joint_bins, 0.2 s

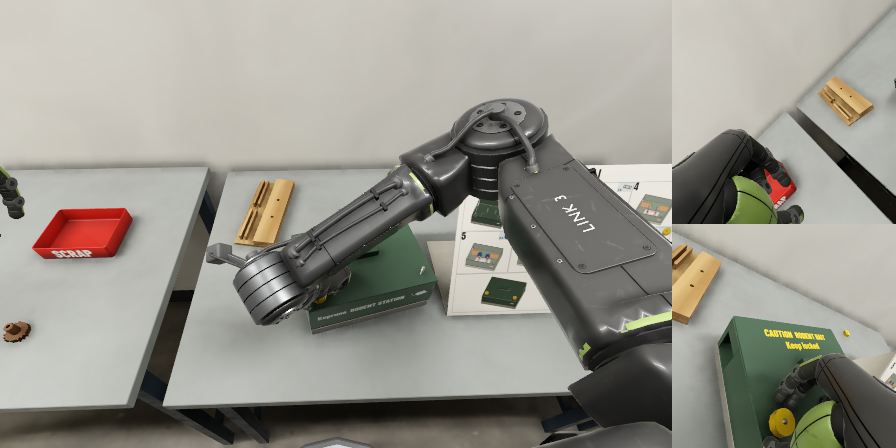R joints 89 9 -111 115 60 -104 148, 384 -35 118, 1 0 -100, 77 -63 1, 35, tips 15 22 124, 23 72 125, 7 72 125, -10 41 65, -22 39 59. L joints 110 82 -90 117 91 -71 17, 434 332 333, 0 0 -100, -94 34 0, 11, tips 15 -29 124, 15 -65 126, 6 -44 74, -10 -40 66, -21 -39 59. Torso joints 463. Base. Camera 99 -12 629, 64 -13 -76, -20 -98 0

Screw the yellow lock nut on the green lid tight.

137 136 117 143 111 148 103 94 128 128 128 128 128 128 128 128 128 128 127 129 128 128 128 128 128 128 128 128 128 128 28 128 128 128 128 128 128 128 128 128 128 128 128 128 128 128 128 128 128 128
